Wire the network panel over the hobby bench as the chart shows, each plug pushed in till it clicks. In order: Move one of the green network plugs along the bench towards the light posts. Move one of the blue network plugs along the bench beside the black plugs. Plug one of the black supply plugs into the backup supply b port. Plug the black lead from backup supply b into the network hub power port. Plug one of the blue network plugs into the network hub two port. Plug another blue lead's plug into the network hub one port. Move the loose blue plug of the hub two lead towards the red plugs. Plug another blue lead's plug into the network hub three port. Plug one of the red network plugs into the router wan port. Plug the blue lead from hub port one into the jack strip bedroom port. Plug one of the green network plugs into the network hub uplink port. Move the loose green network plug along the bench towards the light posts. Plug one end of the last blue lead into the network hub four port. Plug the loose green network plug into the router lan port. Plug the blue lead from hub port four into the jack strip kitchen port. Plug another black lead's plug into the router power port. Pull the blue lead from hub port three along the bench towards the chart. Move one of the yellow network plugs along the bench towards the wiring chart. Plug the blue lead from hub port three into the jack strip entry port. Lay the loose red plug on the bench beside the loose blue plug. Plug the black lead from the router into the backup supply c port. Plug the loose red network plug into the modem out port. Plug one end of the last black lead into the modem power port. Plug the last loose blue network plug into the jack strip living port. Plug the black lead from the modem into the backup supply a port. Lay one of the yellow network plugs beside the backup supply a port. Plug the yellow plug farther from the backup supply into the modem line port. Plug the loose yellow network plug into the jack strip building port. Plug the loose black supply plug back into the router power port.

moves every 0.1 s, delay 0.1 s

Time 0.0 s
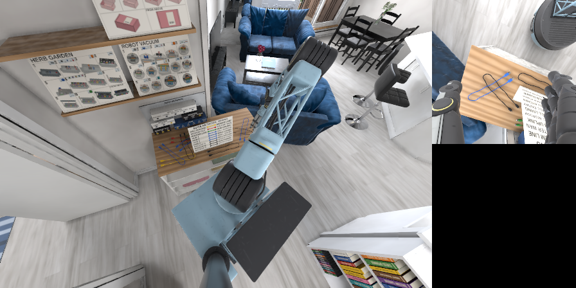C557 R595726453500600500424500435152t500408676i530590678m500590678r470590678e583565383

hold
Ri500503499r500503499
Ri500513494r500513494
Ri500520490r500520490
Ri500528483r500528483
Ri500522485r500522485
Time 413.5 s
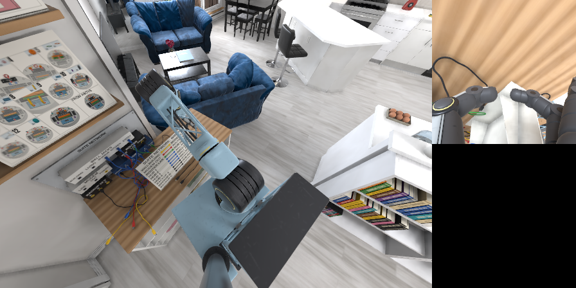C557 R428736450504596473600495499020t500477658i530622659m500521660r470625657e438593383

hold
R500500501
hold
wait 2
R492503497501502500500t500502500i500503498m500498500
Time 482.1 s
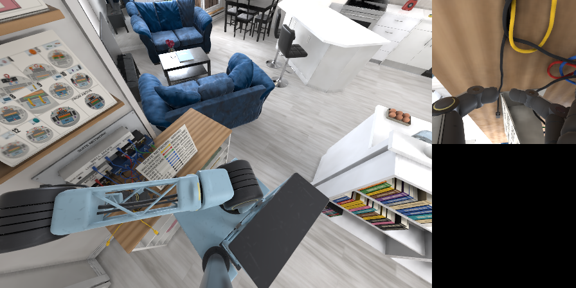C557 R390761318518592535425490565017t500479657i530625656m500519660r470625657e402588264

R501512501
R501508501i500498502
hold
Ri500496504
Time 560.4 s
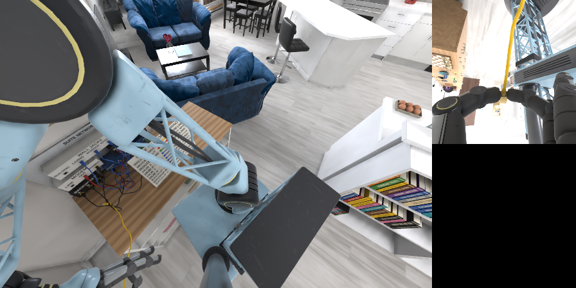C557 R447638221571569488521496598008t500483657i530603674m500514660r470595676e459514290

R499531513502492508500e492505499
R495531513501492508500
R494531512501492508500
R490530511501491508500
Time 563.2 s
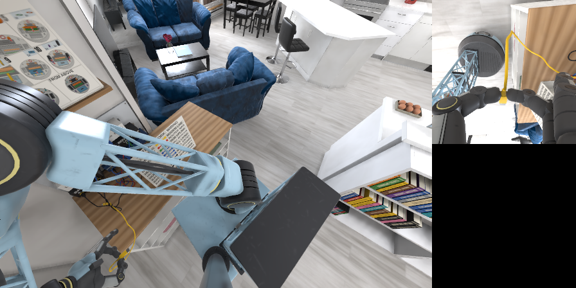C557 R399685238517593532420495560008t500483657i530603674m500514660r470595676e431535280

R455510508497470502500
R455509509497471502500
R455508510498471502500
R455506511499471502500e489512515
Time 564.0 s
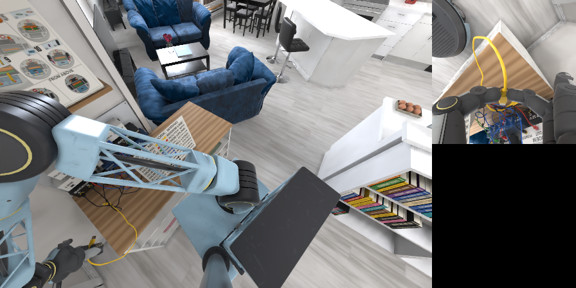C557 R359692248488595529403495478008t500483657i530603674m500514660r470595676e420546290

R457508525501476502500
R457509529502477502500e491513523
R460509532502479502500e491514525
R461509536502481503500e494512524
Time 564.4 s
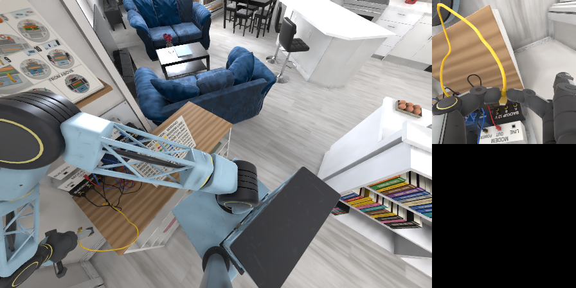C557 R339696259478594526417495445008t500483657i530603674m500514660r470595676e416552300

R465510539502483503500e495511523
R467510541502485503500e496511524
R469510544502487503500e496511525
R471510546502489503500e497512525
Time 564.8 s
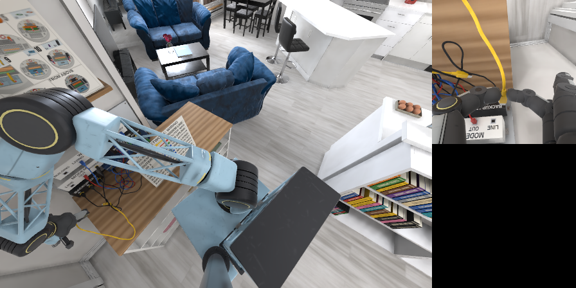C557 R324700275469592522432495426008t500483657i530603674m500514660r470595676e414558310

R473509546502491503500e498512525
R474510546502493503500e497514525
R476509544501495502500
R478508540501497501500
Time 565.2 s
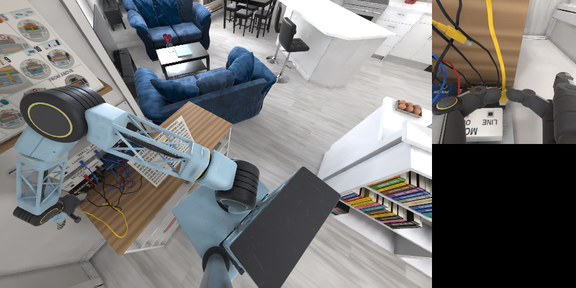C557 R312705295464591521442496418008t500483657i530602674m500514660r470595676e413564321

R481505532501498501500
R485504524
R490503516
R494501510500500501500
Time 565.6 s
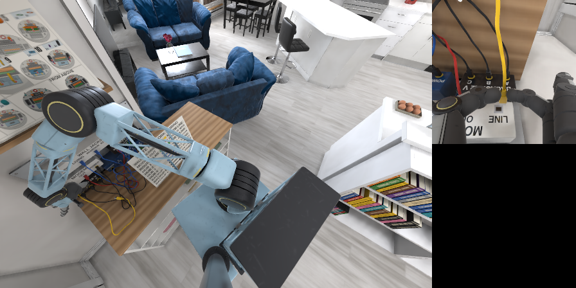C557 R305707308463590521444496417008t500483657i530602674m500514660r470595676e412569327

R498500504
hold
R500500500
hold
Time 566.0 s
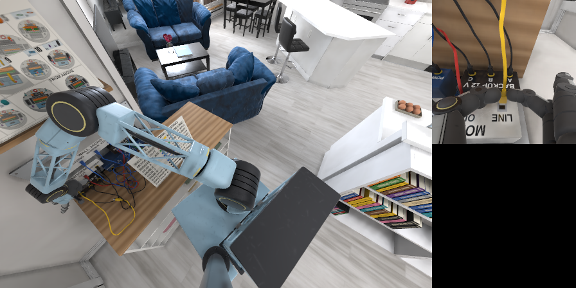C557 R304708309462590521444496417008t500483657i530602674m500514660r470595676e411570327

hold
hold
Ri500506496r500514492
Rr500516491
Rr500516491
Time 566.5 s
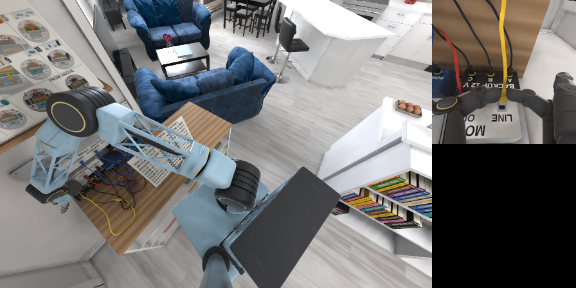C557 R304708309462590521444496417008t500483657i530603673m500514660r470602673e411570327

Ri500506496r500515490
Ri500506496r500514489
Ri500506496r500512490
Ri500506496
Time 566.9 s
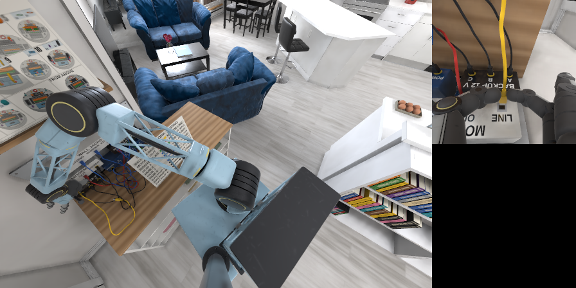C557 R304708309462590521444496417008t500483657i530605672m500514660r470621660e411570327

Ri500506496
hold
hold
R499499501
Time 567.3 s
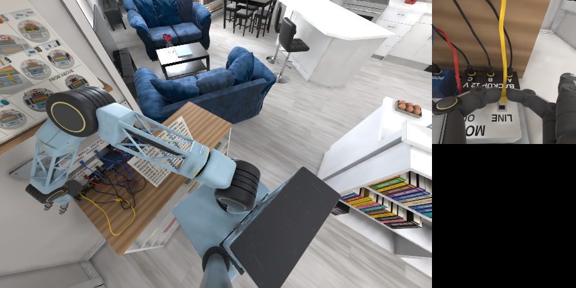C557 R304708309462590521444496417008t500483657i530609670m500514660r470626656e411570327

R498499502500500501500
R497499503501500501500
R496498504501499501500
R496499503
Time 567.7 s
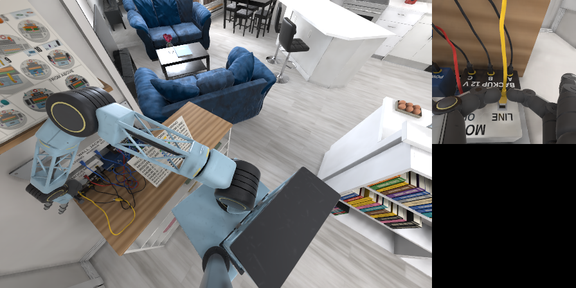C557 R302707310461590521445496417008t500483657i530610669m500514660r470626656e411570327

R496500504
R496500503
R496499503
R496499503500499501500
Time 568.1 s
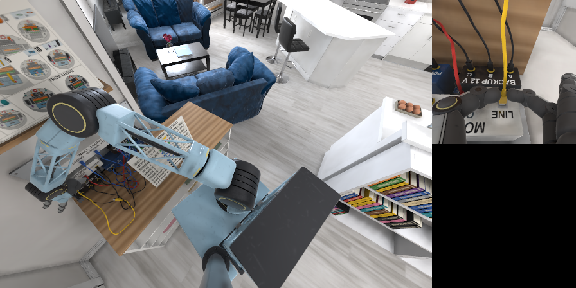C557 R301707312461590521445496416008t500483657i530610669m500514660r470626656e411571328

R496499503499497501500e501504509
R495499504499497501500
R494499504
R494500503
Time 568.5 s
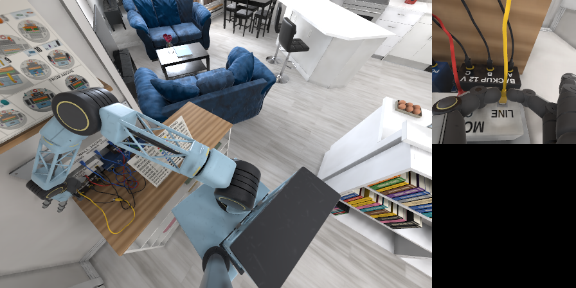C557 R299707313459589519448494415008t500483657i530610669m500514660r470626656e411572330

R493499504
R492500505
R492500506500499500500
hold
